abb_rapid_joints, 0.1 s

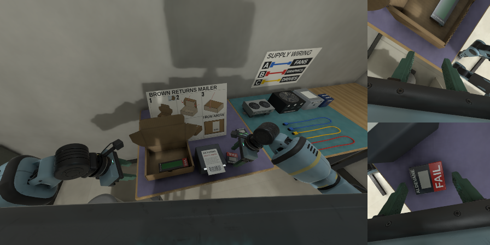R joints 36 47 -33 109 61 -88 -41, 410 -269 37, 5 25 -97, 98 -20 0, 83. L joints 38 64 -44 138 59 -71 2, 328 207 111, 21 -37 -90, -86 -51 0, 52. Torso joints 486. Base. Head -2 48. Camera 134 -3 607, 67 -2 -74, -3 -100 0
T_ROB_R: MoveAbsJ [36.1,46.9,-32.7,109.0,60.6,-87.6,-41.4], vmax, fine, tool0;
T_ROB_R: g_MoveTo 82.7;
T_ROB_L: MoveAbsJ [37.9,63.7,-44.4,138.1,59.4,-70.8,2.3], vmax, fine, tool0;
T_ROB_L: g_MoveTo 51.8;
Set_torso [485.6];
Set_base [0.0,0.0,0.0];
Set_head [-2.0,48.0];

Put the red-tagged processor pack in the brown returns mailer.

T_ROB_R: MoveAbsJ [35.4,45.6,-33.9,107.3,58.7,-85.7,-42.0], vmax, fine, tool0;
T_ROB_L: MoveAbsJ [37.9,63.7,-44.4,138.1,59.4,-70.7,2.2], vmax, fine, tool0;
